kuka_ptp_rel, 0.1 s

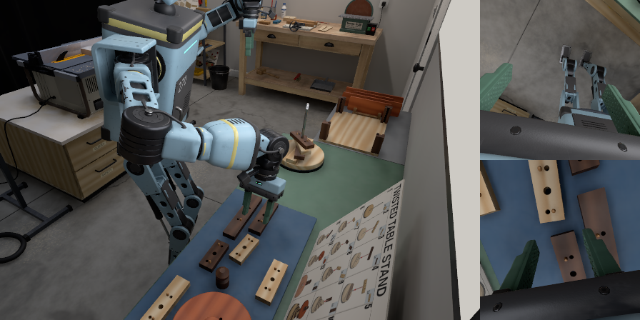R joints 99 69 -103 103 77 -88 150, 405 -454 87, -11 -24 -97, -91 40 0, 54. L joints 122 57 -76 129 -63 106 -103, 305 237 351, 1 0 -100, 0 -100 0, 110. Torso joints 497. Base. Camera 422 -1058 687, -9 82 -57, 99 13 3

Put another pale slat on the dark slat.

R: PTP_REL {A1 -0.20, A2 0.46, A3 0.09, A4 -0.85, A5 -0.08, A6 -0.11, A7 -0.18}
